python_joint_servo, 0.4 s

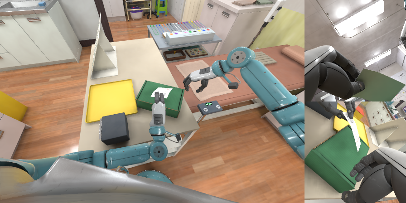R joints 66 27 -50 79 81 -76 -47, 559 -106 135, 7 0 -100, 12 99 1, 34, tips 15 23 124, 21 71 126, 4 71 125. L joints 20 11 -68 98 79 82 -82, 461 47 163, 97 17 -19, -17 -14 -98, 0, tips 16 -39 123, 21 -50 124, 5 -50 125. Torso joints 288. Base. Head 12 54. Camera 147 15 554, 57 12 -81, 21 -98 0
right.servo_j([1.151, 0.472, -0.879, 1.377, 1.411, -1.325, -0.823])
right.gripper.move(0.034)
right.move_thumb(0.015, 0.023, 0.124)
right.move_index(0.021, 0.071, 0.126)
right.move_middle(0.004, 0.071, 0.125)
left.servo_j([0.342, 0.188, -1.184, 1.709, 1.375, 1.429, -1.426])
left.gripper.move(0.000)
left.move_thumb(0.016, -0.039, 0.123)
left.move_index(0.021, -0.050, 0.124)
left.move_middle(0.005, -0.050, 0.125)
torso.move(0.288)
base.move(0.000, 0.000, 0.000)
head.move(0.208, 0.944)

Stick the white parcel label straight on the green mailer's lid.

right.servo_j([1.151, 0.472, -0.879, 1.376, 1.412, -1.324, -0.825])
right.move_thumb(0.015, 0.022, 0.124)
left.servo_j([0.357, 0.162, -1.183, 1.672, 1.383, 1.419, -1.418])
left.move_thumb(0.016, -0.048, 0.120)
left.move_index(0.020, -0.045, 0.122)
left.move_middle(0.005, -0.046, 0.123)
